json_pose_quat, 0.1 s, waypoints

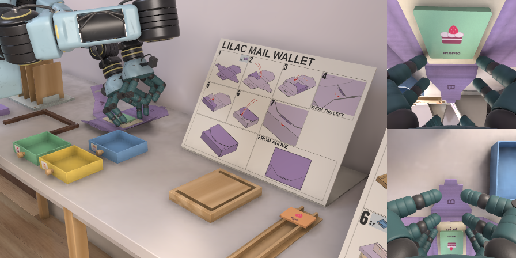R 415 -218 74, -1 -36 -93, -100 4 0, 21, tips 19 -19 109, 19 18 109, -19 22 109, -19 -23 109. L 419 -147 20, -2 -53 -85, 100 -3 0, 64, tips 18 40 124, 19 -40 124, -19 -41 124, -19 40 124. Base. Camera -409 -1157 521, 68 63 -38, 68 -73 0
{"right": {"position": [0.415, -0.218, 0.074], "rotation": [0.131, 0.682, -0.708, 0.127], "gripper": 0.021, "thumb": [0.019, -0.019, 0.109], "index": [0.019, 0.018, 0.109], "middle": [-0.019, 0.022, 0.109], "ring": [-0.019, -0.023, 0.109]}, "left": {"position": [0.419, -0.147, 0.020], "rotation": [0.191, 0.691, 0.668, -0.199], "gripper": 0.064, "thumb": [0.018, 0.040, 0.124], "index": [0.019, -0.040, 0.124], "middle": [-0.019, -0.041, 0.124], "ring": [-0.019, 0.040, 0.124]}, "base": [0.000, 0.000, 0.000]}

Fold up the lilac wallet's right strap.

{"right": {"position": [0.415, -0.231, 0.062], "rotation": [0.056, 0.692, -0.718, 0.052], "gripper": 0.010, "thumb": [0.019, -0.015, 0.109], "index": [0.019, 0.012, 0.107], "middle": [-0.019, 0.016, 0.108], "ring": [-0.019, -0.017, 0.108]}, "left": {"position": [0.418, -0.147, 0.013], "rotation": [0.193, 0.693, 0.665, -0.200], "gripper": 0.066, "thumb": [0.019, 0.040, 0.124], "index": [0.019, -0.043, 0.125], "middle": [-0.019, -0.040, 0.124]}}
